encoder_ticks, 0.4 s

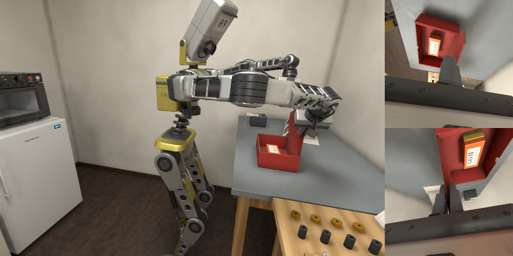R joints 97 39 -103 79 133 -60 116, 525 -93 169, 0 65 -76, -100 -1 -1, 6. L joints 107 42 -95 83 -63 84 -47, 500 159 251, 0 -35 -94, 100 1 -1, 0. Torso joints 435. Base. Camera 279 -882 418, -25 91 -32, 96 27 2
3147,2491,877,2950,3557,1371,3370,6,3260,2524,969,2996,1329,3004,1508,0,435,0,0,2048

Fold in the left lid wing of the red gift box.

3145,2487,870,2950,3551,1376,3377,0,3191,2446,946,2819,1328,2965,1386,0,435,0,0,2048
